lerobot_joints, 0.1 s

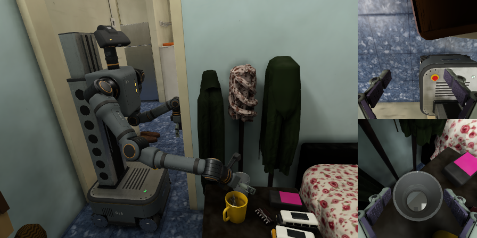R joints 34 21 53 59 -66 113, 680 -287 475, 52 50 -69, 70 -71 1, 106. L joints -16 0 131 0 -115 0, 322 217 470, 0 0 -100, 0 -100 0, 106. Torso joints 363. Camera 583 -977 1060, -19 91 -37, 98 17 -10
{"right_j1.pos": 33.6, "right_j2.pos": 21.1, "right_j3.pos": 53.1, "right_j4.pos": 59.0, "right_j5.pos": -65.6, "right_j6.pos": 112.9, "right_grip.pos": 100, "left_j1.pos": -16.3, "left_j2.pos": 0.0, "left_j3.pos": 130.9, "left_j4.pos": -0.1, "left_j5.pos": -114.6, "left_j6.pos": 0.0, "left_grip.pos": 100, "t1.pos": 363.2}

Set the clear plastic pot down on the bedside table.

{"right_j1.pos": 33.5, "right_j2.pos": 21.2, "right_j3.pos": 53.3, "right_j4.pos": 59.0, "right_j5.pos": -65.7, "right_j6.pos": 113.0, "right_grip.pos": 99, "left_j1.pos": -16.3, "left_j2.pos": 0.0, "left_j3.pos": 130.9, "left_j4.pos": 0.0, "left_j5.pos": -114.6, "left_j6.pos": 0.0, "left_grip.pos": 100, "t1.pos": 363.2}
